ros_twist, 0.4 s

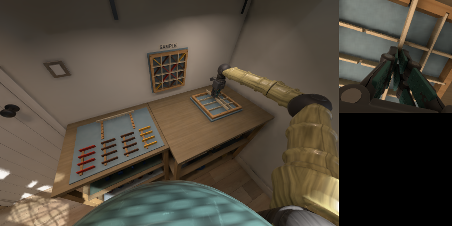R 892 -483 880, 6 0 -100, 29 -96 2, 5. Base. Camera 132 -10 1459, 71 -8 -70, -11 -99 0

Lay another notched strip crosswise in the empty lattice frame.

twist: {linear: {x: -0.003, y: 0.001, z: -0.019}, angular: {x: 0.00, y: 0.00, z: 0.00}}
gripper: {position: 0.000}
cmd_vel: {linear: {x: 0.000, y: 0.000}, angular: {z: 0.000}}
